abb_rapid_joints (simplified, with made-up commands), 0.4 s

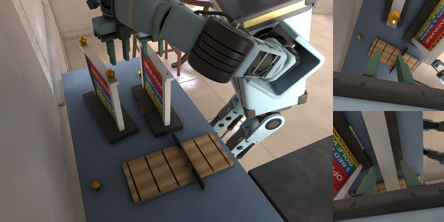R joints 138 9 -103 99 -63 79 -27, 404 19 290, -1 -1 -100, -94 -34 1, 50. L joints 143 39 -101 90 113 -99 -5, 503 224 404, 5 0 -100, -82 -57 -5, 33. Torso joints 457. Base. Camera 407 818 761, -5 -71 -70, -100 7 0
T_ROB_R: MoveAbsJ [138.2,9.5,-103.2,98.6,-63.0,79.3,-26.5], v10, fine, tool0;
T_ROB_R: g_MoveTo 50.1;
T_ROB_L: MoveAbsJ [143.4,39.0,-100.6,89.8,113.0,-98.9,-4.8], v10, fine, tool0;
T_ROB_L: g_MoveTo 32.8;
Set_torso [457.5];
Set_base [0.0,0.0,0.0];

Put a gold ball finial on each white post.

T_ROB_R: MoveAbsJ [143.2,15.8,-102.8,102.1,-61.7,80.2,-24.0], v150, fine, tool0;
T_ROB_L: MoveAbsJ [138.5,41.6,-104.5,89.4,108.3,-93.9,2.6], v200, fine, tool0;
T_ROB_L: g_MoveTo 49.8;
Set_torso [456.4];
Set_base [-0.1,-0.1,0.0];
